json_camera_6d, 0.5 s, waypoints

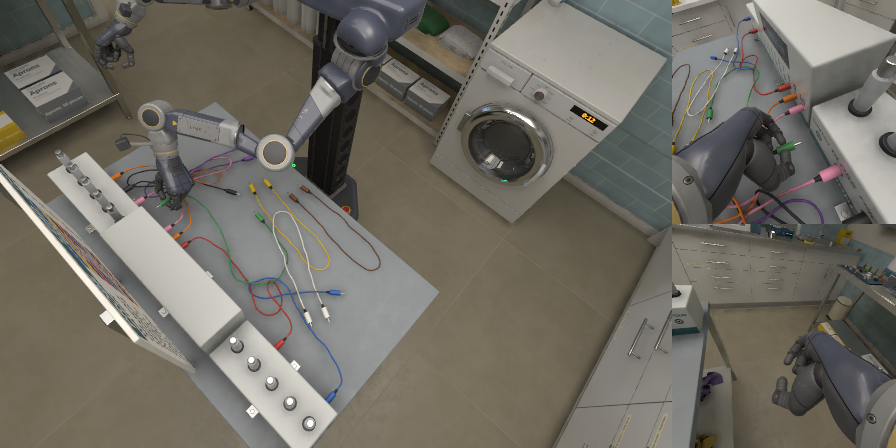R -654 -465 1147, 0 79 61, -97 13 -18, 10, tips 17 29 106, 18 65 108, 6 44 74, -10 40 66, -22 39 60. L -461 -56 1032, -47 59 66, -69 -71 14, 2, tips 18 -34 106, 18 -57 109, 7 -45 63, -10 -43 56, -22 -42 51. Base. Camera 982, 10 -47 -88
{"right": {"position": [-0.654, -0.465, 1.147], "rotation": [0.223, 0.594, -0.773, -0.975, 0.132, -0.179], "gripper": 0.010, "thumb": [0.017, 0.029, 0.106], "index": [0.018, 0.065, 0.108], "middle": [0.006, 0.044, 0.074], "ring": [-0.010, 0.040, 0.066], "little": [-0.022, 0.039, 0.060]}, "left": {"position": [-0.461, -0.056, 1.032], "rotation": [-0.548, 0.388, -0.741, -0.694, -0.705, 0.144], "gripper": 0.002, "thumb": [0.018, -0.034, 0.106], "index": [0.018, -0.057, 0.109], "middle": [0.007, -0.045, 0.063], "ring": [-0.010, -0.043, 0.056], "little": [-0.022, -0.042, 0.051]}, "base": [0.000, 0.000, 0.000]}

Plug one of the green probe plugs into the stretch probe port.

{"right": {"position": [-0.654, -0.465, 1.146], "rotation": [0.223, 0.595, -0.772, -0.975, 0.132, -0.180], "gripper": 0.010, "thumb": [0.017, 0.029, 0.106], "index": [0.018, 0.065, 0.108], "middle": [0.006, 0.044, 0.074], "ring": [-0.010, 0.040, 0.066], "little": [-0.021, 0.039, 0.060]}, "left": {"position": [-0.469, -0.048, 1.041], "rotation": [-0.533, 0.396, -0.748, -0.709, -0.692, 0.139], "gripper": 0.000, "thumb": [0.018, -0.039, 0.104], "index": [0.020, -0.050, 0.104], "middle": [0.007, -0.044, 0.063], "ring": [-0.010, -0.042, 0.056], "little": [-0.021, -0.041, 0.052]}, "base": [0.000, 0.000, 0.000]}
